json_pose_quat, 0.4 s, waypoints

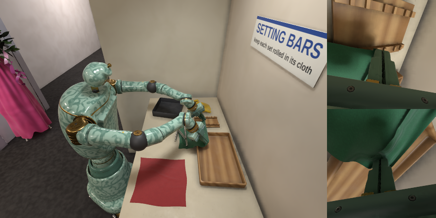R 757 -119 61, 61 -1 -80, 53 75 39, 2. L 779 97 59, 62 1 -79, 79 -2 62, 2. Base. Camera 577 -816 786, -7 82 -57, 100 5 -5
{"right": {"position": [0.757, -0.119, 0.061], "rotation": [0.302, 0.337, 0.886, 0.106], "gripper": 0.002}, "left": {"position": [0.779, 0.097, 0.059], "rotation": [0.226, 0.675, 0.662, 0.235], "gripper": 0.002}, "base": [0.000, 0.000, 0.000]}

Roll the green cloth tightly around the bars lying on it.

{"right": {"position": [0.767, -0.121, 0.058], "rotation": [0.322, 0.336, 0.878, 0.108], "gripper": 0.003}, "left": {"position": [0.781, 0.098, 0.057], "rotation": [0.233, 0.672, 0.659, 0.245], "gripper": 0.003}}
